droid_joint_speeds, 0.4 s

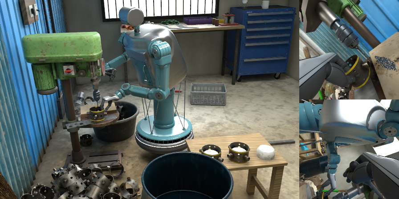R joints -29 40 25 117 -40 78 40, 312 -248 207, 47 72 -51, -29 67 68, 0, tips 13 53 119, 20 47 124, 5 38 119. L joints 18 -3 -59 94 -68 -64 73, 475 -56 63, 47 1 -88, -88 0 -47, 0, tips 14 -38 124, 21 -51 125, 5 -55 125. Torso joints 46. Base. Camera 1140 1700 897, -47 -79 -38, -85 52 -4

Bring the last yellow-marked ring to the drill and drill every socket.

[0.00, 0.00, 0.00, 0.00, 0.00, 0.00, 0.00, 1.00, 0.000, 0.000, 0.000, 0.000, 0.000, 0.000, 0.000, 0.000, 0.000, 0.48, 0.22, -0.53, -0.01, 0.40, -0.51, 0.27, 1.00, 0.000, 0.009, 0.003, 0.000, -0.004, 0.004, 0.000, 0.000, 0.000, 0.001, 0.000, 0.000, 0.000]
